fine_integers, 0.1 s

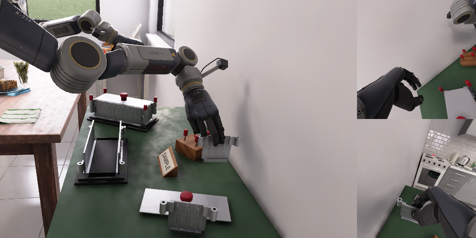R 673 -176 119, 36 -18 -92, -12 -98 14, 0, tips 15 39 124, 24 53 125, 7 54 125, -10 41 58, -21 40 52. L 509 271 204, 39 -5 -92, -92 11 -39, 20, tips 15 -29 125, 24 -64 126, 7 -64 126, -10 -40 66, -21 -39 60. Base. Camera 421 -765 426, 22 90 -38, 98 -20 8
67312,-17620,11865,29194,-1367,5618,0,1499,3914,12381,2428,5306,12537,668,5400,12487,-961,4099,5753,-2117,4000,5201,50859,27078,20379,-18910,21287,-4333,1963,1522,-2946,12450,2365,-6427,12564,659,-6391,12552,-988,-4040,6574,-2146,-3869,5954,0,0,0

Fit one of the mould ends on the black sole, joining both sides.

67292,-17632,11844,29186,-1369,5615,30,1615,4996,11992,2256,4834,12320,605,4831,12209,-1061,4192,5670,-2116,4097,5123,50841,27076,20388,-18908,21286,-4335,1951,1532,-2926,12454,2365,-6454,12564,657,-6397,12549,-992,-4047,6564,-2121,-3868,5953,-22,-11,1
